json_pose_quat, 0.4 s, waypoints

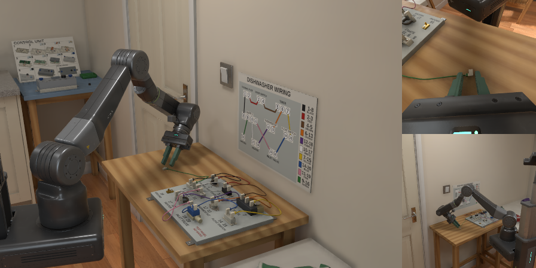R 425 322 25, -49 -55 -68, -75 66 0, 26. Base. Camera 215 -1306 723, 19 92 -34, 98 -21 -1
{"arm": {"position": [0.425, 0.322, 0.025], "rotation": [0.363, 0.377, -0.836, 0.162], "gripper": 0.026}, "base": [0.000, 0.000, 0.000]}

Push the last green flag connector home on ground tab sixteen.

{"arm": {"position": [0.420, 0.316, 0.016]}}
